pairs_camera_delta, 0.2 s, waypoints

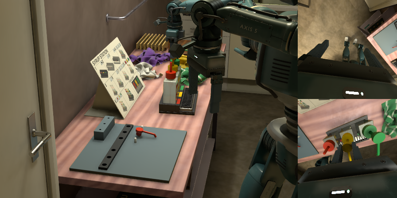R 109 -199 2152, -1 92 39, 28 -37 88, 28. L 131 -2 1162, -1 92 39, -33 -37 87, 110. Base. Camera 884, 0 -92 -39

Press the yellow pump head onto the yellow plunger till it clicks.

R: position x=+0 y=+12 z=+6 rotation rx=-0.6 ry=+0.1 rz=-1.0 grip=-9 | L: position x=-3 y=-3 z=+4 rotation rx=-0.3 ry=+0.1 rz=-0.2 | base forward=+0 left=+0 turn_left=+0.0
